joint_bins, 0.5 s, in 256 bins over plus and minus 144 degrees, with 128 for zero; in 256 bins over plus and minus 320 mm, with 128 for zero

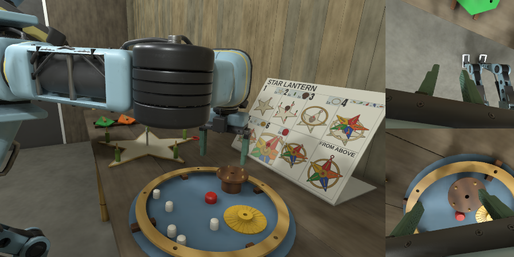R joints 117 75 -89 103 88 -88 13, 471 -450 83, 0 -1 -100, 26 -97 1, 104. L joints 130 80 -89 136 -81 96 -135, 350 335 154, -1 0 -100, -21 -98 0, 40. Torso joints 361. Base. Camera -8 -780 338, 70 65 -30, 68 -73 3

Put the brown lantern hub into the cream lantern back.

127 130 129 125 128 129 125 240 128 128 128 128 128 128 128 92 128 128 128 128
